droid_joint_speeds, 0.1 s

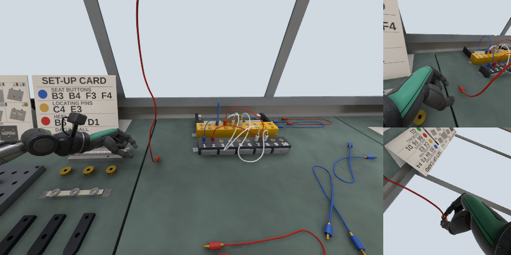R joints 140 12 -80 83 62 -71 -16, 577 73 509, 88 -34 -34, 36 93 -1, 4, tips 16 33 125, 16 59 126, 6 45 64, -10 42 57, -22 41 52. L joints 78 77 -73 114 90 -33 47, 544 186 88, 0 -67 -74, -100 1 0, 17, tips 15 -25 124, 15 -70 125, 6 -43 74, -10 -40 66, -21 -39 59. Torso joints 172. Base. Camera 190 -4 431, 82 -4 -58, -4 -100 1

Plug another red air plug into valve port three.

[0.04, -0.04, 0.05, -0.12, 0.05, -0.02, -0.10, 1.00, 0.000, 0.000, 0.000, 0.000, 0.000, 0.000, 0.000, 0.000, 0.000, 0.000, 0.000, 0.000, 0.000, 0.000, 0.000, -0.01, -0.01, 0.00, -0.03, 0.02, 0.01, -0.04, 0.82, 0.000, 0.000, 0.000, 0.000, 0.000, 0.000, 0.000, 0.000, 0.000, 0.000, 0.000, 0.000, 0.000, 0.000, 0.000, 0.000, 0.000, 0.000, 0.00]
